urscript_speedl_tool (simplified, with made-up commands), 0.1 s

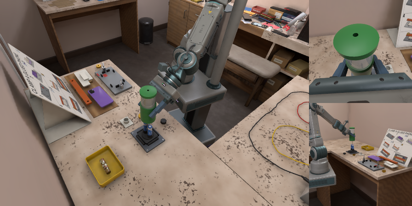R -13 497 468, -65 57 -50, -60 0 80, 59. Camera 1532, 2 70 71, 100 -3 0

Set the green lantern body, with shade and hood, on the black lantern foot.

speedl(in_tool([-0.044, 0.004, 0.033, 0.00, 0.00, 0.00]), a=5)
rq_move(141)
